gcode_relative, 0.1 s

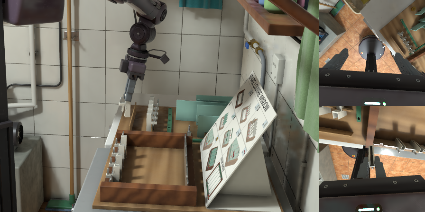R 202 -360 181, -17 11 -98, -51 -86 0, 13. L 482 36 479, 0 0 -100, 0 -100 0, 110. Base. Camera -783 -1547 669, 65 69 -32, 73 -68 4

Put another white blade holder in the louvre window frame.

T1 G91 G1 X-10.1 Y-10.6 Z-11.5 A0.1 B0.1 C-4.3 S0.1
